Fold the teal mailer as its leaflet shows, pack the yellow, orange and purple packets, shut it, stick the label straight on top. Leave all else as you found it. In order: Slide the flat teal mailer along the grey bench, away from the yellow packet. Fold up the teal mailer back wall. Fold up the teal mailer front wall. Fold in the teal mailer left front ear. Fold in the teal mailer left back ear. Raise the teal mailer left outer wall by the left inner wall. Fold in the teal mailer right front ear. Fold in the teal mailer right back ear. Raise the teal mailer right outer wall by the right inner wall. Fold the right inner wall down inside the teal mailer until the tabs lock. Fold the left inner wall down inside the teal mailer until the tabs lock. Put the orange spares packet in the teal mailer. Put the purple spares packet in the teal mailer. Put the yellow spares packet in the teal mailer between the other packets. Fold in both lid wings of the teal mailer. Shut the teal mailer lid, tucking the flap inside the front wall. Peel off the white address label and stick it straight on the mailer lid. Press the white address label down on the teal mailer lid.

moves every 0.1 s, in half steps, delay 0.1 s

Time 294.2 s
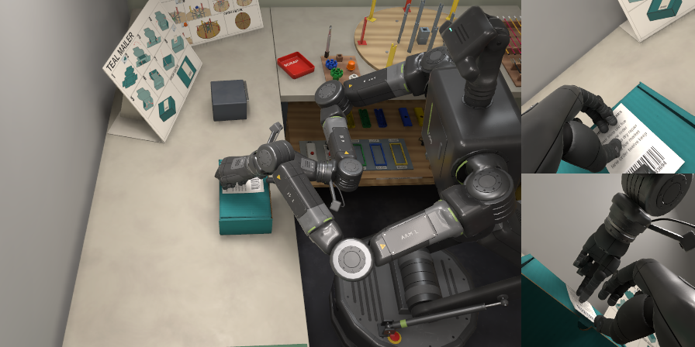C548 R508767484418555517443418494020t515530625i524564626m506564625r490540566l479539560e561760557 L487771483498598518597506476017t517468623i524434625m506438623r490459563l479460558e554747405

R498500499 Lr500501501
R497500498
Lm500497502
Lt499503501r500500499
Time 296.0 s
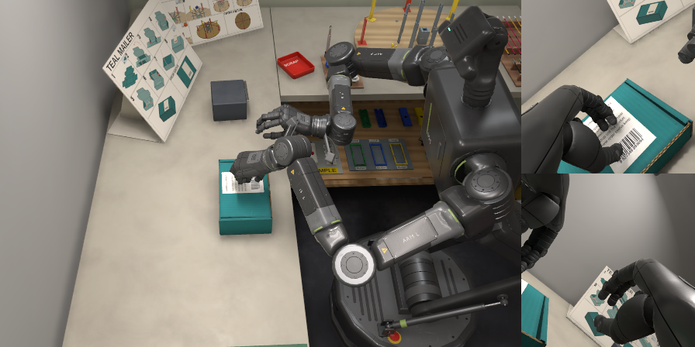C548 R506756517418555517443418494020t515530625i524564626m506564625r490540566l479539560e571747589 L498768483499599517597505475025t515473624i524433625m506434625r490460566l478461559e556748402

L502518501
L503518499
L503514499
L501492498
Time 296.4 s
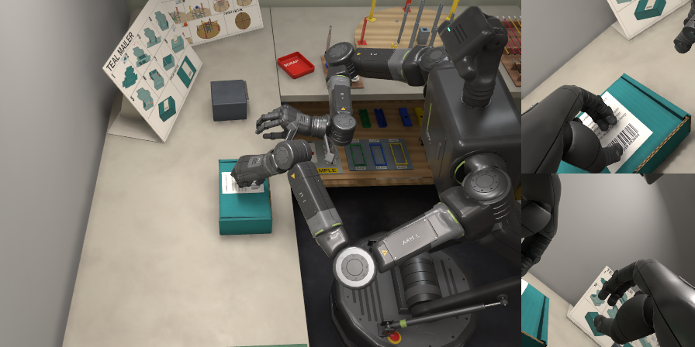C548 R507756516418555517443418494020t515530625i524564626m506564625r490540566l479539560e571747588 L498771484499598517596506474025t515473624i524433625m506434625r490460566l478461560e557750402

L501472498
L501454498e487472501
L503450499
L503466499
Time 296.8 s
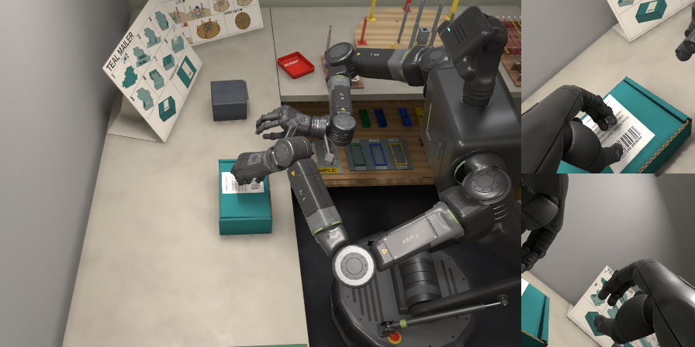C548 R506756516419555517443418494020t515530625i524564626m506564625r490540566l479539560e571747588 L498765483499599517597505474025t515473624i524433625m506433625r490460566l478461560e555745402

hold
hold
hold
hold
hold
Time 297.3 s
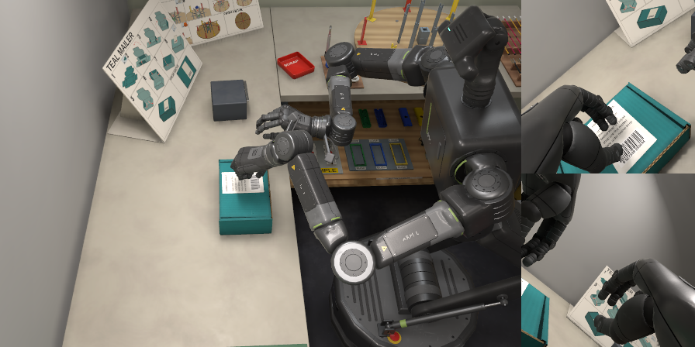C548 R506756516419555517443418494020t515530625i524564626m506564625r490540566l479539560e571747588 L498762484499599517597505474025t515473624i524433625m506433625r490460566l478461560e554745402

R503496499
hold
R503496499
hold
R503498499
hold
R507494512 L510494478
R517484532 L522484440
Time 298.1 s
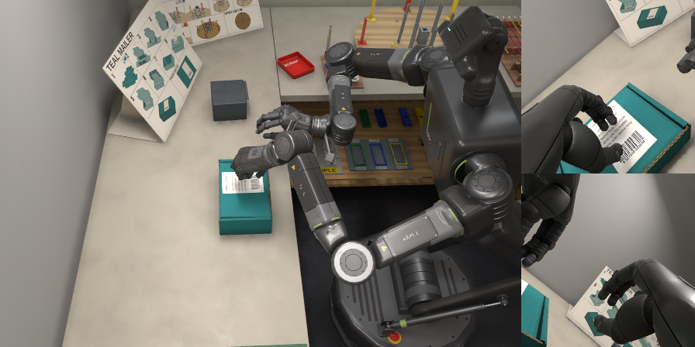C548 R507756517418555517443418494020t515530625i524564626m506564625r490540566l479539560e571747589 L498762483499599517597505474025t515473624i524433625m506433625r490460566l478461560e555745401

R524474548 L531476411
R526470555 L536474400
R521476545 L534474398
R511488524 L534474398
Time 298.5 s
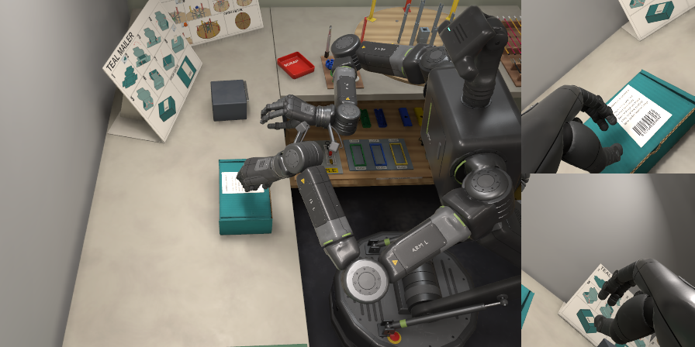C548 R511751526418555517443418494020t515530625i524564626m506564625r490540566l479539560e579743599 L504758466499598517597506475025t515473624i524433625m506433625r490460566l478461560e563744385

L533476400e553480418
R500498500e496494500 L533474400e559476419
L535474401e565474425
L536472400
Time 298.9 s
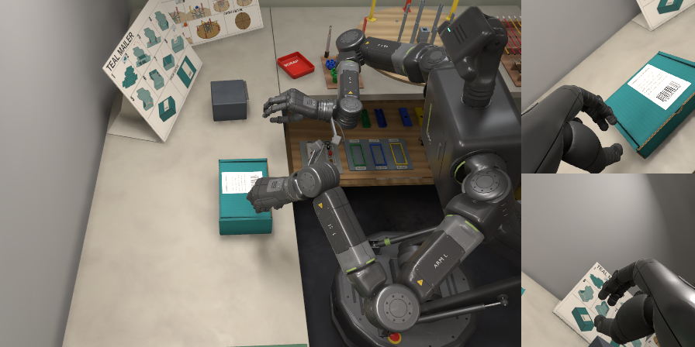C548 R511751528418555517443418494020t515530625i524564626m506564625r490540566l479539560e579741600 L510753446499598517597505475025t515473624i524433625m506433625r490460566l478461560e575740369

L529480421
L514488459
hold
L501498503
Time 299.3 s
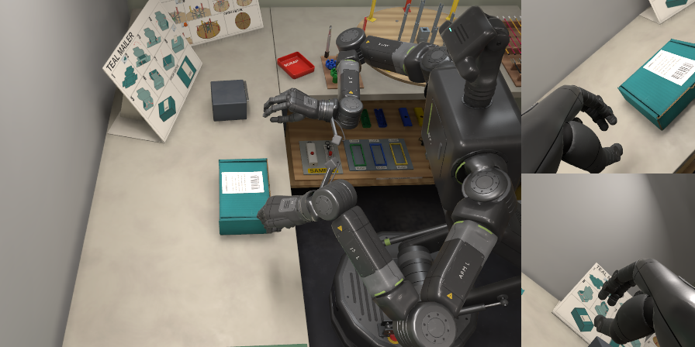C548 R512751528418555517443418494020t515530625i524564626m506564625r490540566l479539560e579741600 L515750433499598518597505474025t515473624i524433625m506433625r490460566l478461560e583737362

hold
hold
hold
hold
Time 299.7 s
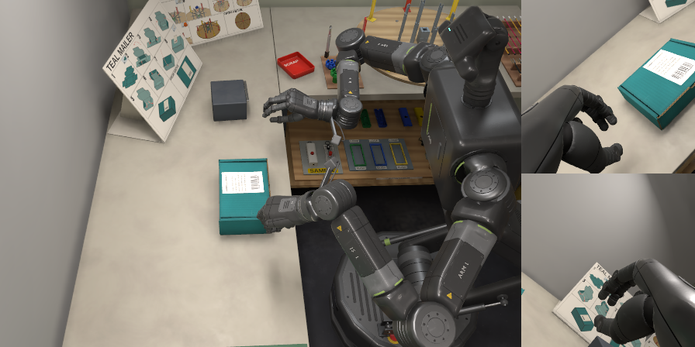C548 R512751528418555517443418494020t515530625i524564626m506564625r490540566l479539560e579741600 L515750433499598517597505474025t515473624i524433625m506433625r490460566l478461560e583737362

R502498501
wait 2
L488500545503490507500
L476502589504480512500
L469508615505476515500
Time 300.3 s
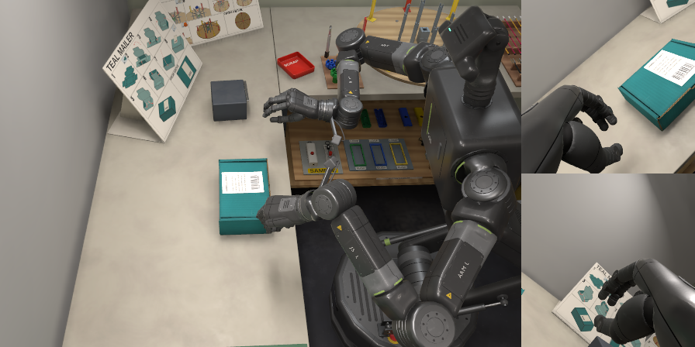C548 R512750528418555517443418494020t515530625i524564626m506564625r490540566l479539560e579741600 L513751438496598519597508479025t515473624i524433625m506433625r490460566l478461560e577740367

L468510617504474517500
L469512611505472518500
L471516612505472518500
L471526608505474518500e450528603
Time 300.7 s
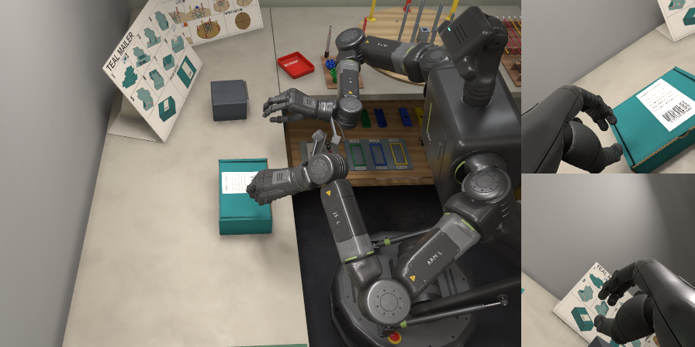C548 R511751528419555517443418494020t515530625i524564626m506564625r490540566l479539560e579741600 L506753461482596520598519497025t515473624i524433625m506433625r490460566l478461560e562746387

L472538603505474518500e461528601
L476558589505474518500
L482572569505476515500
L491560537502484511500
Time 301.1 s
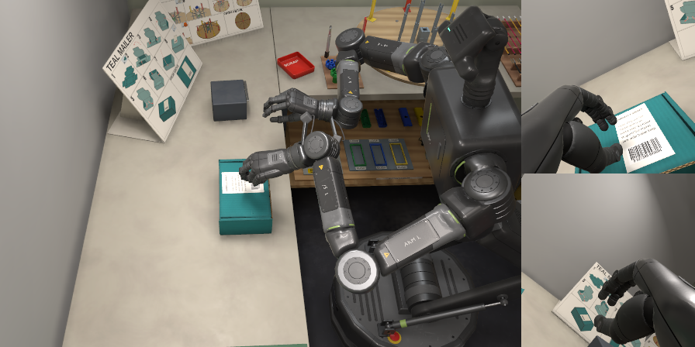C548 R512751528419555517443418494020t515530625i524564626m506564625r490540566l479539560e579741600 L499763481468593518594530516025t515473624i524433625m506433625r490460566l478461560e557754405

L499536513
L501520498
L502520497
L500522496
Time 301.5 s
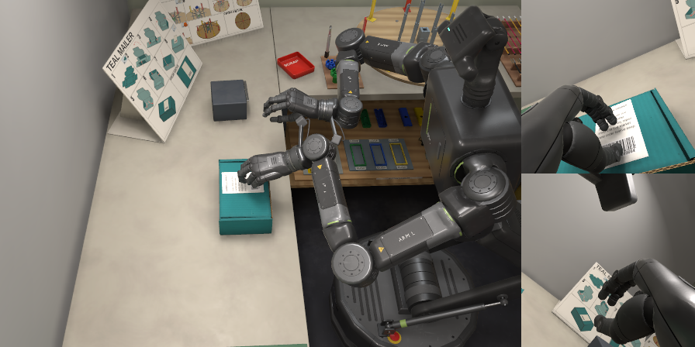C548 R512750528418555517443418494020t515530625i524564626m506564625r490540566l479539560e579741600 L499770485463591517592533520024t515472624i524433625m506433625r490460566l478461560e559757408

L498528496
L496528495t499504501
Lt498508503
Lt497512504
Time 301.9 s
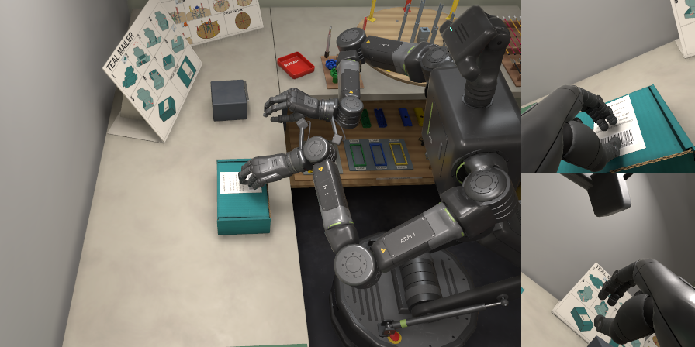C548 R512751528418555517443418494020t515530625i524564626m506564625r490540566l479539560e579741600 L499771485463591518592534520016t517464621i524433625m506433625r490460566l478461560e559758407

Lt497515504
Lt496517504
Lt495519504
Lt495521504
Rt500495500i500505500m500505500 L503502485t495528503i500495500m500495500e500494488
Rt500489500i500510500m500510500 L508468469t495537501i500489500m500489500e496480476
